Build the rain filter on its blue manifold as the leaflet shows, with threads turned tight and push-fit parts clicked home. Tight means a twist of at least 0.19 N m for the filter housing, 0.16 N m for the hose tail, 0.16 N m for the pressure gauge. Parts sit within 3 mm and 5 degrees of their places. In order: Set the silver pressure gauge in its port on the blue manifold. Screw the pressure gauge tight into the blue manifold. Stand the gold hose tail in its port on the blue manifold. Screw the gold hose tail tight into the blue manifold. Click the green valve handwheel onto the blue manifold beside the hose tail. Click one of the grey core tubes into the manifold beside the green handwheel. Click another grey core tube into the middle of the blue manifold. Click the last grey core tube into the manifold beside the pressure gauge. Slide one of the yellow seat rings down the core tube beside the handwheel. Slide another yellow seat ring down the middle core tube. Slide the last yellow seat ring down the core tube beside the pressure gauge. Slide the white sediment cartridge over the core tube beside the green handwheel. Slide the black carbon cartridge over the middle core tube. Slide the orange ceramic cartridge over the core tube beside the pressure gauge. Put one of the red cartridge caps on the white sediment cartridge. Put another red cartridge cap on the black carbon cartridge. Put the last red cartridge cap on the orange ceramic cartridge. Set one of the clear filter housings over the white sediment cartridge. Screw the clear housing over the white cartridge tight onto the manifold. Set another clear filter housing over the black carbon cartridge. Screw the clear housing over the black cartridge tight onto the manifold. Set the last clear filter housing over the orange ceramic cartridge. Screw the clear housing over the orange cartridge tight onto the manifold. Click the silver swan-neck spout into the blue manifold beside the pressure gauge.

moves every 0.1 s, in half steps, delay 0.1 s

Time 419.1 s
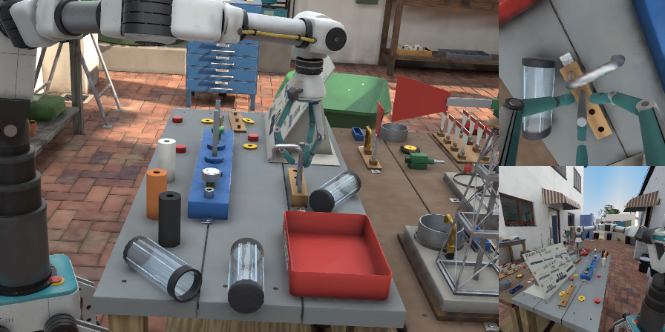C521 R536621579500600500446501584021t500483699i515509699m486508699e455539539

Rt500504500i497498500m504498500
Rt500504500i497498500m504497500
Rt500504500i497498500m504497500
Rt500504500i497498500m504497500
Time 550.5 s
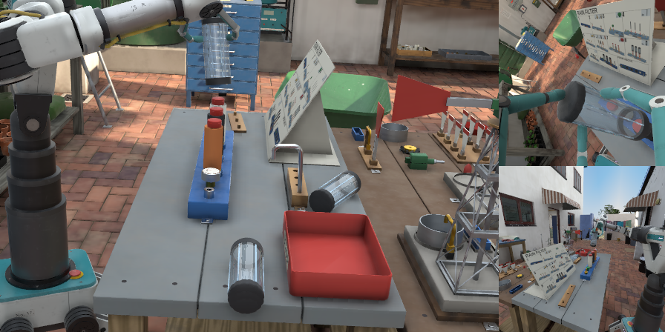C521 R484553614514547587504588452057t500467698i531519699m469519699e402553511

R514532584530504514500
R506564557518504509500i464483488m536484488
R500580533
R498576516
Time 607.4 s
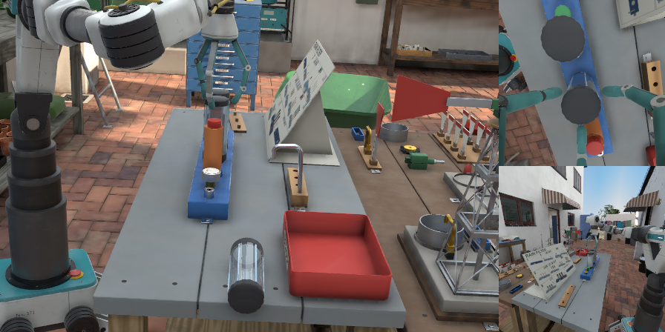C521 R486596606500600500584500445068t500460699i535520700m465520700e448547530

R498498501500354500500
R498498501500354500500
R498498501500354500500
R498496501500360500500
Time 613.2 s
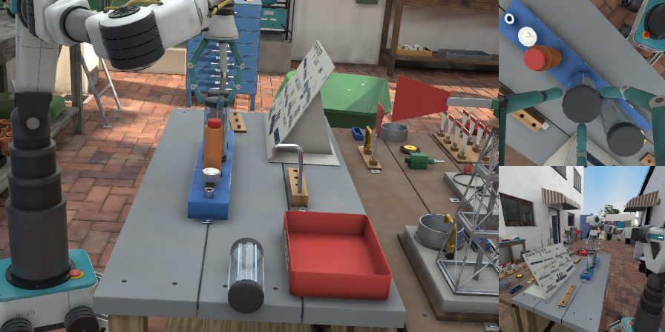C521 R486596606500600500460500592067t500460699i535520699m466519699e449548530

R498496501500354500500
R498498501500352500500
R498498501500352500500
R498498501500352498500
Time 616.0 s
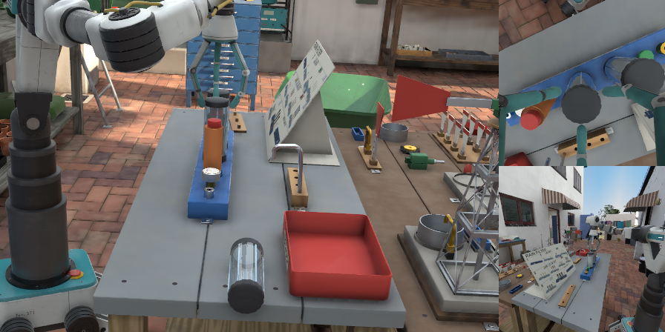C521 R486596606500600500580500559068t500459699i535520699m465520699e449549530

R496498501500502500500t500506500i495497500m505498500
R496498501500504500500t500511500i490494500m509495500
Rt500511500i490494500m509495500
R498496501500512500500t500507498i492495498m508495498
R498498501500548500500t500515495i481489494m519489494
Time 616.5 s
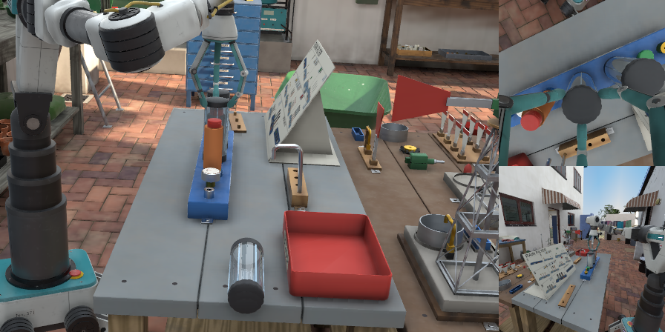C521 R486596605500600500581500558053t500467700i529517700m472517699e448549529

R497498503500590500500t500525492i469482488m531481489
R497496503500622500500t500527492i466481488m532481488
R497496503498638500500i467482488
R497496503498644500500m531480488
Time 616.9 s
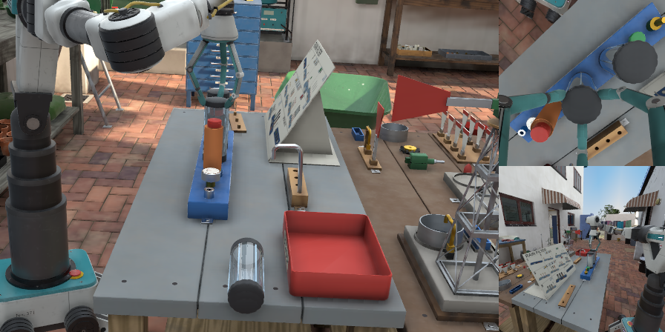C521 R486596605500600500599500516050t500468698i527516699m473516698e449549530

R498496501500646500500
R498496501500648498500i468481488e492494492
R498496501500648500500
R498496501500648500500
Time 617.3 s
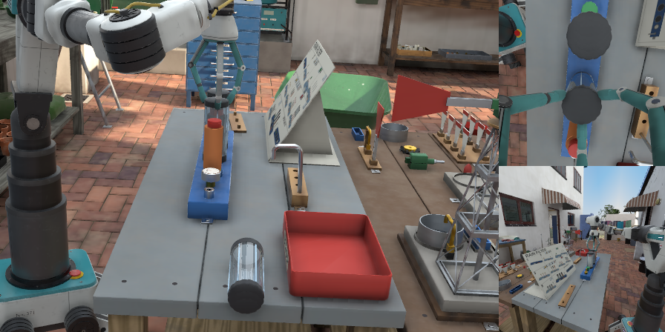C521 R486596605500600500581500441050t500468698i527516699m473516699e448549529

R500498502500646500500
R498496501500646500500
R498496501500646500500
R500496502500648500500
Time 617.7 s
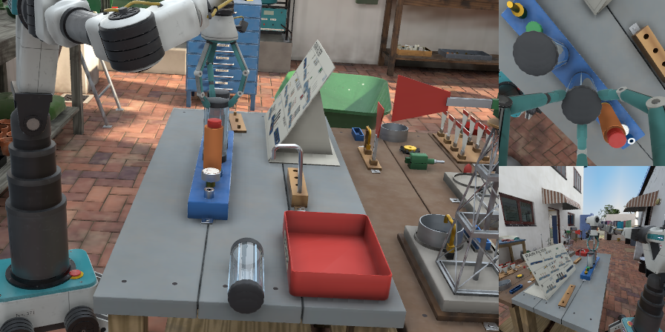C521 R486597605500600500514500401050t500469698i527516699m473516699e448549529

R500496502500648500500
R497498503500648500500
R498498501500646500500e493496494
R498496501500646500500
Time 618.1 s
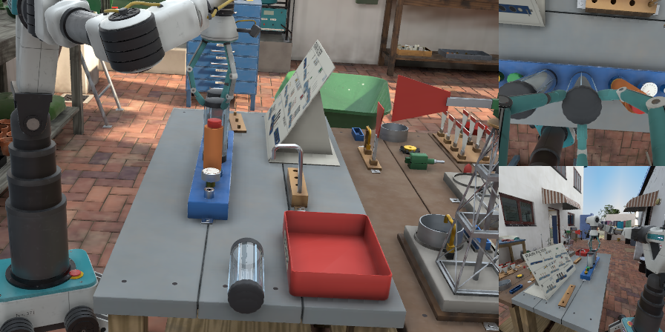C521 R486597606500600500439500421050t500469698i527517699m473516699e448549529

R498496501500646500500
R498496501500646500500t500524493i469479488
R498496501498648500500
R498496501498648500500
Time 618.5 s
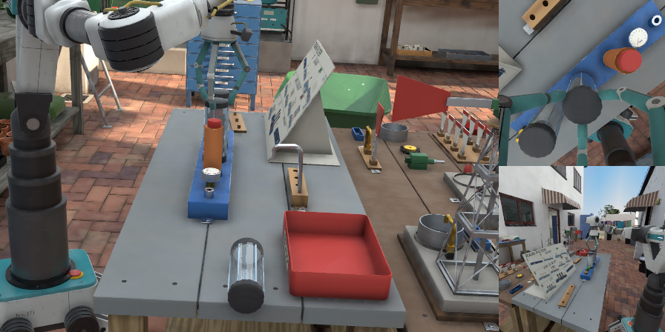C521 R486597606500600500401500488050t500469698i527516699m473516699e448549529

R500498502498648500500
R498498501500646500500
R498496501500646500500e494494492
R498496501500646500500
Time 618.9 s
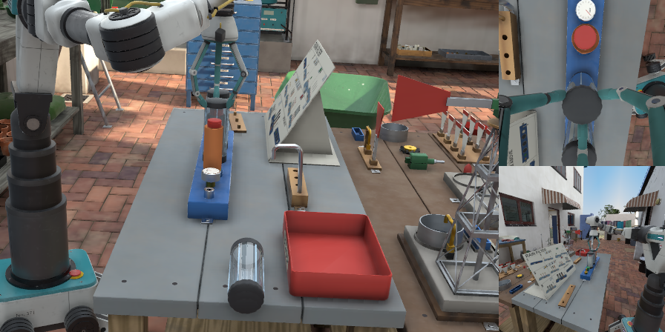C521 R486597606500600500422500563050t500469698i528516699m474517698e448549529

R498496501500646500500
R498498501500648500500
R498496501500640500500i467481488m530479488
R498496501498604500500
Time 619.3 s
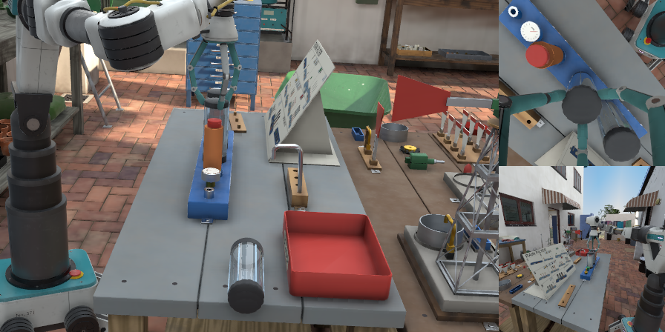C521 R486597606500600500490499600050t500468698i528515699m474516698e448548529

hold
hold
hold
hold
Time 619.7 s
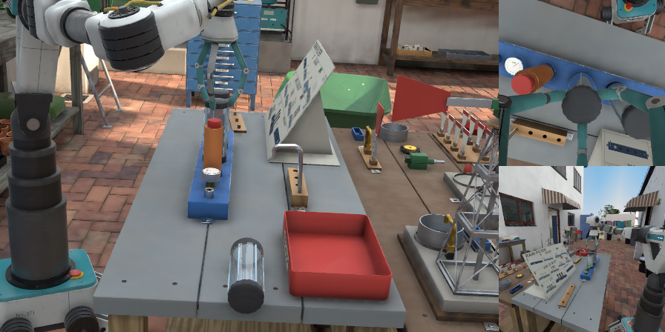C521 R486597606500600500525500597050t500468698i528516699m473516698e448548529

hold
Rt500513497i483490495m516489495
R498496501500498500500t500501500i500500501m500500501
R498496501500496500500t500499500i501500500m499500500
R498496501500488500500t500499500i501501500m499501500
R498498501500452500500t500498499i501501499m499501499
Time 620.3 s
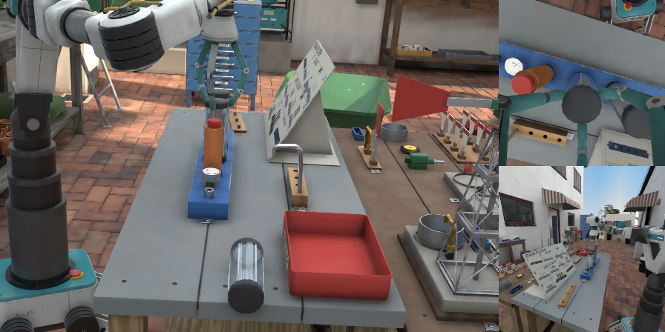C521 R486597606500600500524500597054t500466698i530517699m472517699e448548529

R498498501500408500500t500498500i502501500m498501500
R498498501500372498500t500494500i505502500m495503500
R498498501500356498500t500495501m495503500
R496498501500350498500m496502500
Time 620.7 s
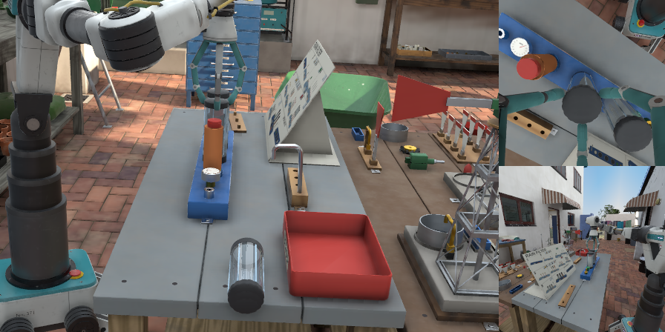C521 R486597606500600500477500597062t500462698i533519699m469519699e448549529

R496498501500348500500t500499501m498501501e497494497
R496496501500348500500
R498496501500348500500m499500501
R498496501500348500500
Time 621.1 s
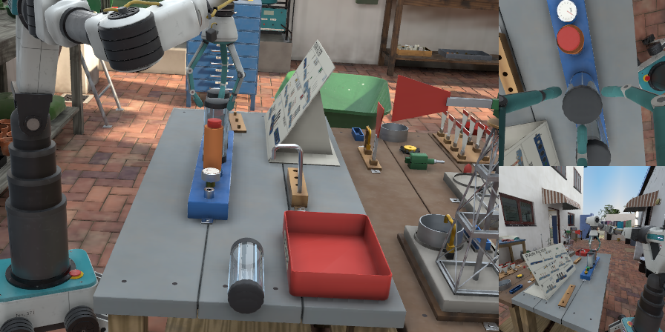C521 R486597606500600500413499549067t500460699i534519699m465521700e448548529

R498498501500346500500
R498498501500346498500
R498498501500348498500
R496498501500348498500
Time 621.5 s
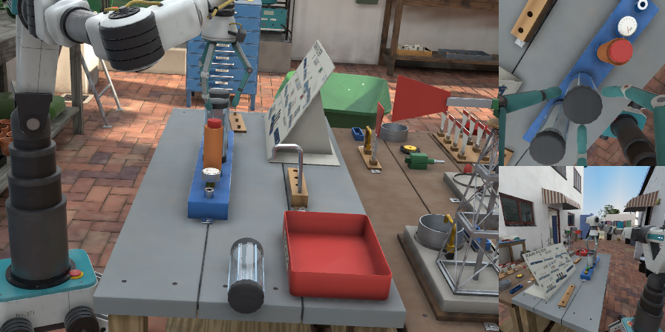C521 R486597606500600500405500469067t500460699i534519699m465520700e448549529

R498496501500356500500
R497496503500394500500
R498496501500438500500
hold
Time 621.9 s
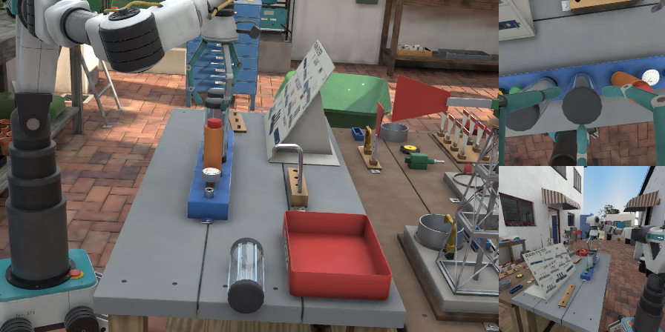C521 R486597606500600500449500414067t500460699i534519699m465520700e449549530

R496498501
hold
hold
R498498501500502500500t500505500i496498500m505497499
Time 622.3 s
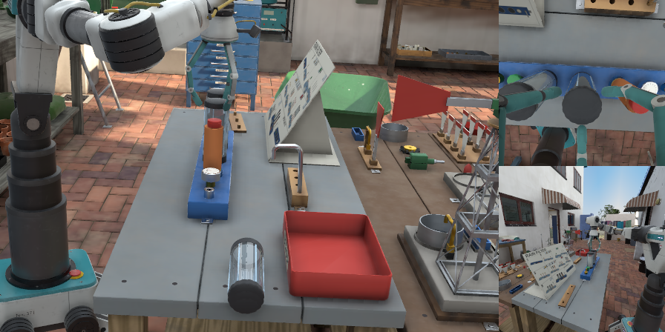C521 R486597606500600500454500411067t500460699i534520699m465520700e448549529

Rt500511500i491495500m510494499
R498496501500504500500t500501500i499500500m502499500
R498496501500512500500t500509498i488493498m512493498
R498496501500548500500t500519494i475486492m526485492
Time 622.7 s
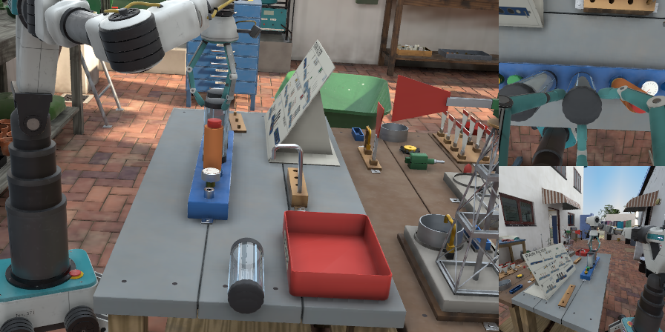C521 R486597606500600500452500412055t500466699i529517699m471517699e448549529

R498498501500590500500t500533490i460477485m540477484
R498498501498624500500t500531490i459478483m541476483e494496492
R498498501498640500500t500530491m540475483
R498498501498644500500
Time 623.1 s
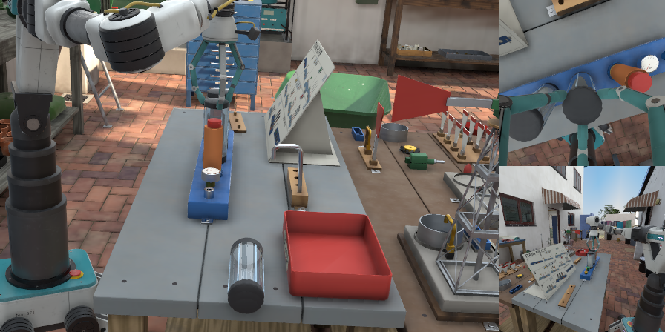C521 R486597606500600500413500450049t500470698i528515698m473517699e448549529

R498498501500646500500
R497498503500648498500
R497498503500648498500
R497498503500648500500i458479483m539474483
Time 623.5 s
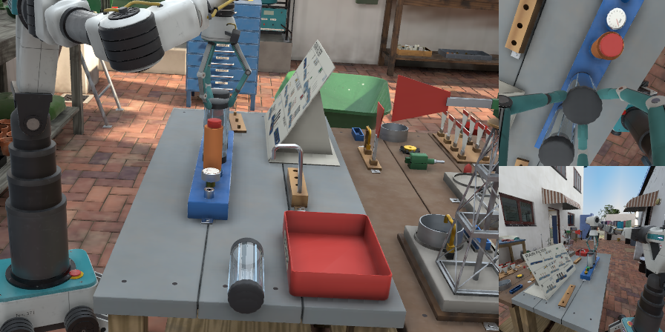C521 R486597605500600500404500527049t500470698i528515698m473517699e448549529

R497498503500648500500
R497498503500648500500e495496495
R497498503500648500500
R497498503500648500500i458481483
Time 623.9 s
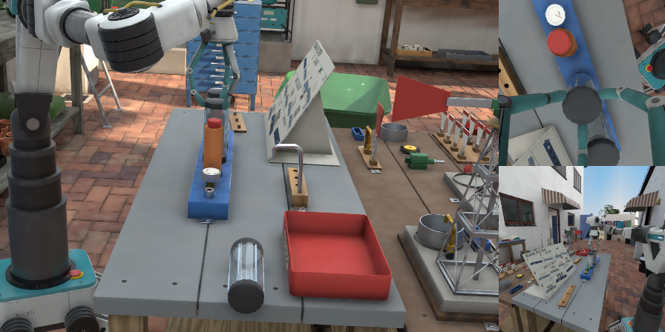C521 R486597605500600500452500588049t500469698i528514699m474517699e448548529

R497498503500640500500
R497498503500604500500i455484483m536472484
R495498503i453488483m532469484
R493498502500528500500i449494483m526463484
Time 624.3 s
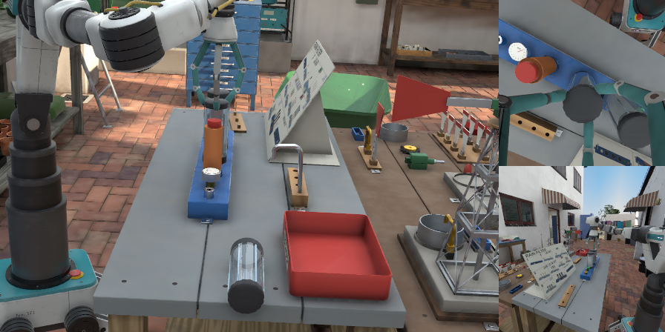C521 R486597605500600500511500599050t500470698i533506698m482524698e448548529

Ri448497483m525459484
Ri448499483m524456483
Rt501530491i448501483m523455483
R497498503t501530491i448503483m523453483
Rt500515497i472500494m513475494
Rt500500501i500500501m501500500
Rt500499500i501500500m499501500
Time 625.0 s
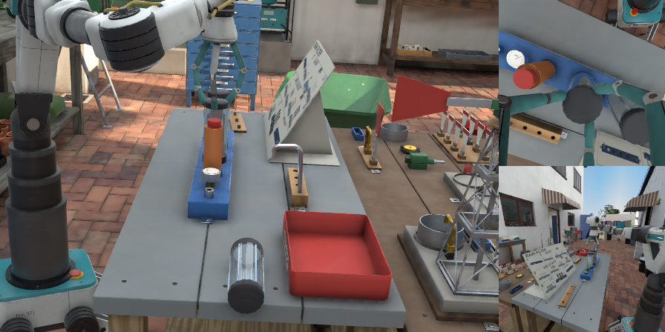C521 R486597605500600500514500599050t500469698i532506698m481525698e448548529

Rt500499500i501502500m498501500
Rt500499499i501503500m498500500
Rt500499500i501503500m497500500
Rt500491500i505509500m488501500
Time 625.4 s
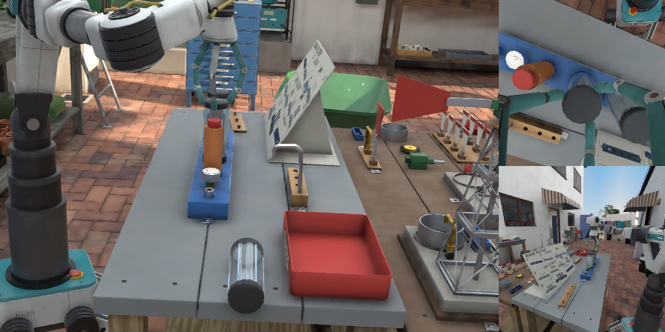C521 R486597606500600500516500599056t500466698i534507699m479526698e448548529

Rt500482501i509513501m482501501
Rt500479501i512516501m479502501
Ri510512501m483502501
Rt500495500
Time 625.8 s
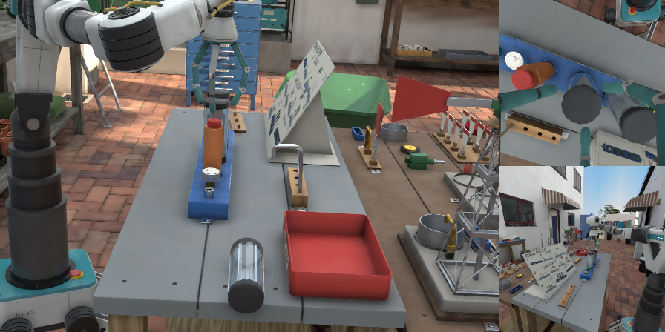C521 R486597606500600500516500599089t500446699i545522700m459527699e448548529

Ri502503500
Ri501502500
Rm499500500
R498486501
R496468499
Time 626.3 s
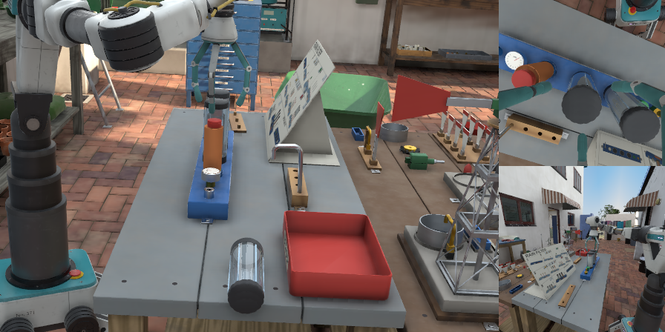C521 R486597606500600500516500599099t500444699i548528700m452528700e448548529

R500456485500494500500
R502454459500484500500
R506472427500472500500
R510494397500462500500
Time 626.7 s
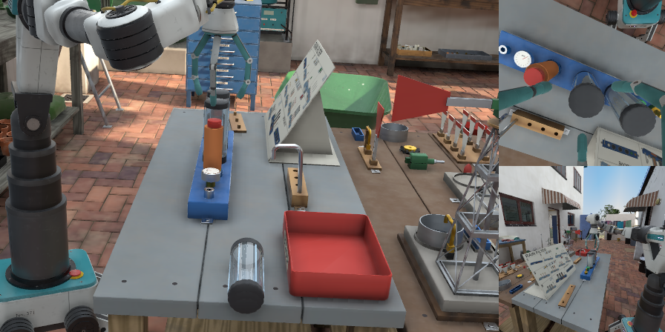C521 R487591601500600500510500600099t500444699i548528700m452528700e446548528

R513516377500454500500
R513526367498450500500
R515530361498448500500
R515532361499446498500e404506457
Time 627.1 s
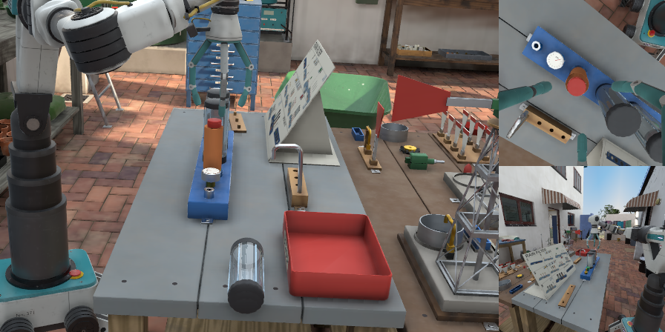C521 R489594581499600500484499599099t500444699i548528700m452528700e431548519

R515532361500446498500e410508465
R515532361500448498500
R514532363498448500500
R515532361498448500500
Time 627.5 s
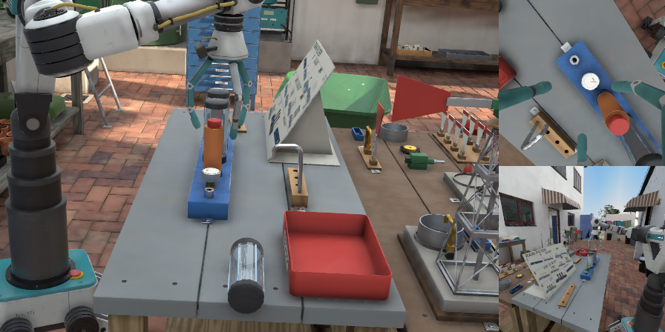C521 R492600559500600501457499590099t500444699i548528700m452528700e418549514

R514530363498446500500
R515530361499446498500e457504489
R515530361499446498500
R514530363499448498500
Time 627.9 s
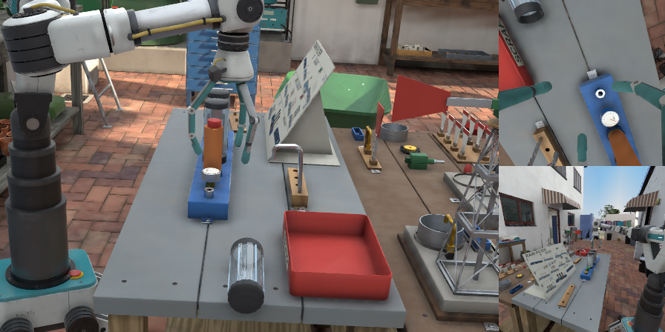C521 R495605537500600501433499574099t500444699i548528700m452528700e410549512

R514532363498448500500
R514532363498448500500
R515532361499448498500e504504501
R515530361499448498500e514506503
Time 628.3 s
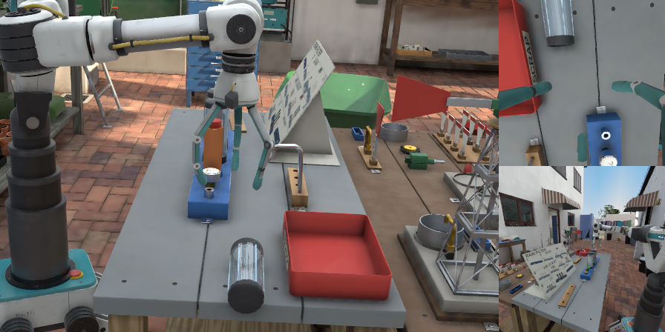C521 R498611515499600501415499552099t500444699i548528700m452528700e409549512

R515530361499446498500e523506506
R516530364499446498500e539502508
R514530365498448500500e550500513
R513530369498450500500e562504516
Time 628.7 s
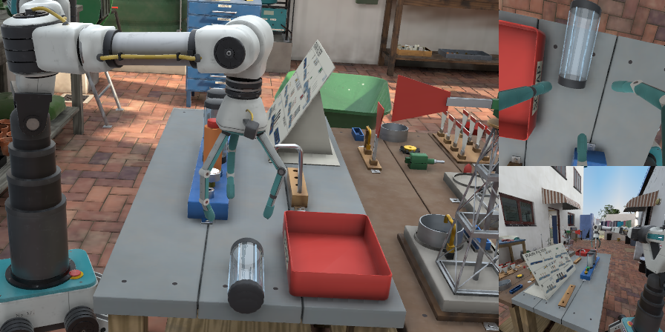C521 R501616493500600501403499526099t500444699i548528700m452528700e413549513

R511526385498456500500
R508518411499464498500
R505510441497476497500
R500504469
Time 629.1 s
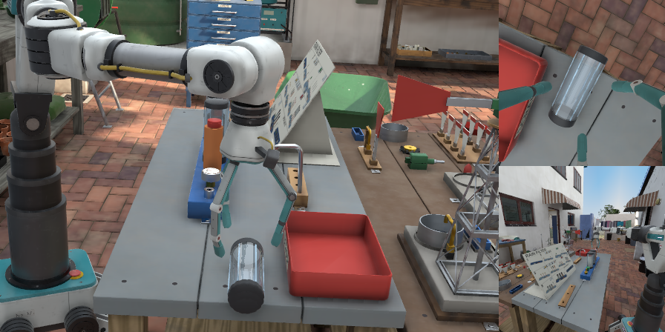C521 R503620476500600502400499505099t500444699i548528700m452528700e421550515

R499500487498494500500
hold
R498496501
hold
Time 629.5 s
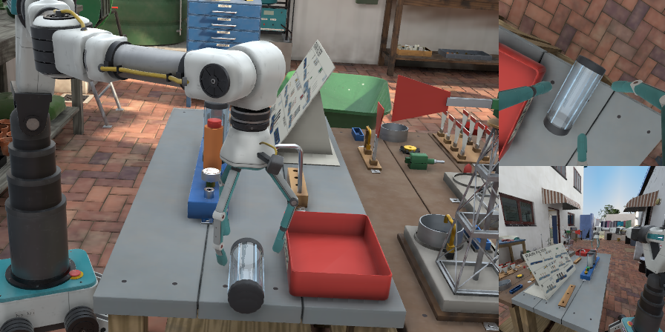C521 R503621474500600501400500502099t500444699i548528700m452528700e422550516

R497500505
R495518503498500500500
R497542503498498500500
R497564503
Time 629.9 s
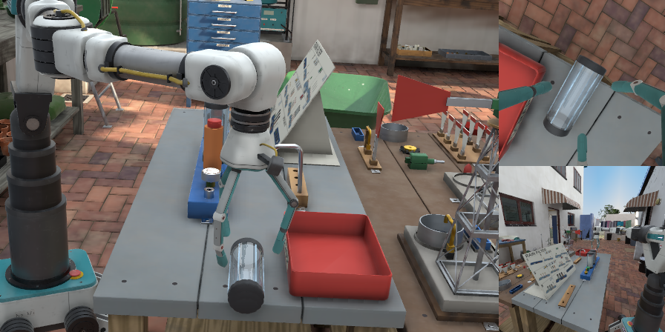C521 R503623474500600500400500502099t500444699i548528700m452528700e422550515

R497574503
R497566503
R496550501
R495528503
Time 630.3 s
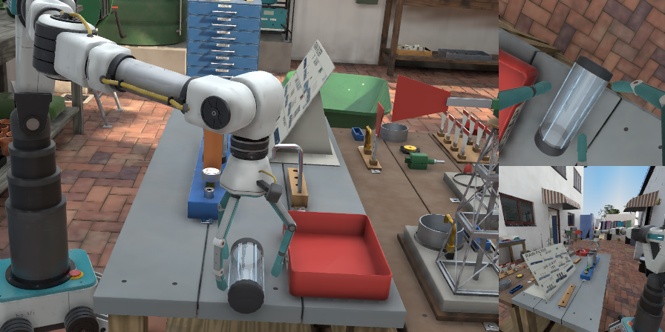C521 R503634474499600500400499501099t500444699i548528700m452528700e423551516

R495512503
hold
hold
hold
Rt500506501i495498500m504497500
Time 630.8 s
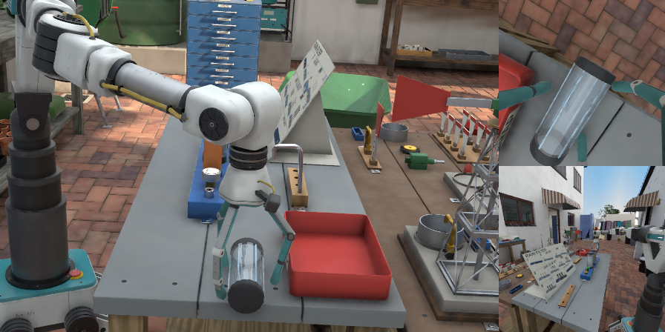C521 R503636474500600500400500502099t500444699i548528700m452528700e423551516

Rt500512501i491495500m509494500
Rt500513501i490494500m510494500
Rt500512500i490494500m510494500
Rt500500499i490494500m510494500
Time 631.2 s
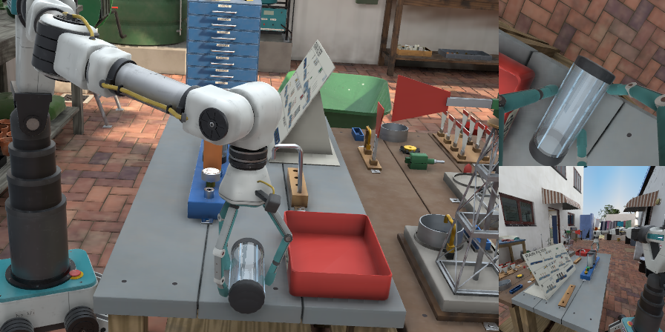C521 R503636474500600500400500502077t500456700i539523700m461523700e423551516

Ri490494500m510494500
Rt500508498i493495498m507495498
Rt500520497i487491496m511493497
Rt500526496i479486493m519488494
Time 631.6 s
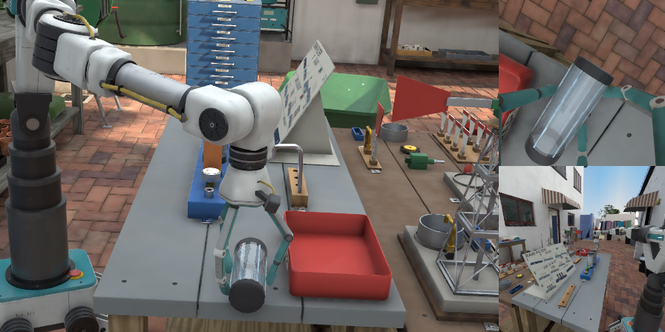C521 R503636474500600500400500502068t500456699i533522699m469520699e423551516

Rt500522496i479483494
R497486505500502500500t500523496i479481494m520484494
R495472511502506500500t500524496i484483496m517483495
R493456527510520502500i484483496
